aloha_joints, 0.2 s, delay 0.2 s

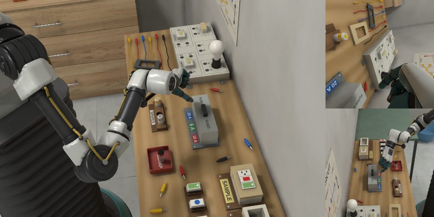R joints -9 42 122 39 -54 -48, 456 -344 161, 51 -33 -79, 54 84 0, 41, tips 15 8 124, 16 85 126, 6 44 74, -10 40 66, -22 39 59. Torso joints 423. Base. Camera -320 -1013 1093, 50 51 -70, 66 -74 -7
[-0.155, 0.728, 2.127, 0.688, -0.941, -0.841, 0.43, 0.015, 0.008, 0.124, 0.016, 0.085, 0.126, 0.006, 0.044, 0.074, -0.010, 0.040, 0.066, -0.022, 0.039, 0.059, 0.423, 0.000, 0.000, 0.000]

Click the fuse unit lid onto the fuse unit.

[-0.171, 0.708, 2.192, 0.701, -0.982, -0.873, 0.43, 0.015, 0.009, 0.124, 0.016, 0.085, 0.126, 0.006, 0.044, 0.074, -0.010, 0.041, 0.066, -0.021, 0.039, 0.059, 0.423, 0.000, 0.000, 0.001]
